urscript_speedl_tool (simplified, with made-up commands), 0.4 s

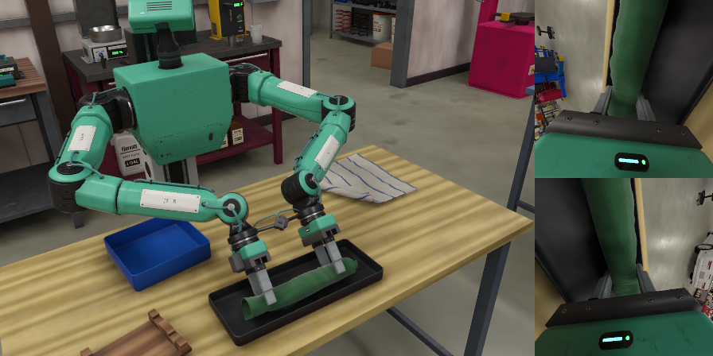R -33 701 741, 33 74 -59, 36 -67 -64, 43. L 125 700 831, 34 73 -59, -37 68 63, 43. Base. Camera 736, -2 48 88, 100 4 0

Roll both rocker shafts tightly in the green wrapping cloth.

right: speedl(in_tool([0.000, -0.018, 0.000, 0.55, 0.01, 0.00]), a=5)
right: rq_move(164)
left: speedl(in_tool([-0.002, 0.020, 0.000, -0.54, -0.02, 0.00]), a=5)
left: rq_move(164)
set_base([0.000, 0.000, 0.000])
